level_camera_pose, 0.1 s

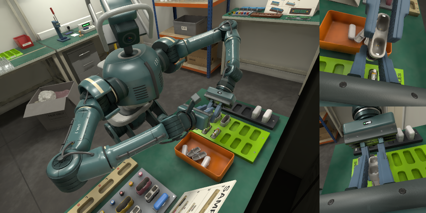R 112 474 525, 64 35 68, 73 -1 -68, 17. L 118 529 531, -58 54 -62, -72 1 69, 21. Base. Camera 643, -10 63 77, 99 15 0
R528618381564535568573499432017 L530632383442554438428501569021 B500500500

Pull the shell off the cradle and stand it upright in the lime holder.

R529616382564535568573499432000 L529634382442554438428502569000
